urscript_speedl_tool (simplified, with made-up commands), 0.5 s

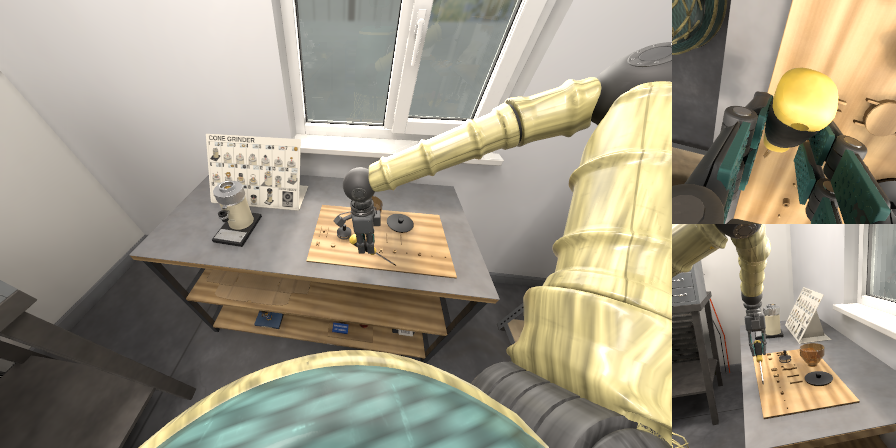R 99 558 474, 17 99 -2, 14 0 99, 31. Camera 666, 0 70 71, 100 0 0

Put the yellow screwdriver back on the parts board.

speedl(in_tool([0.067, -0.001, 0.110, 0.00, 0.24, 0.00]), a=5)
rq_move(194)
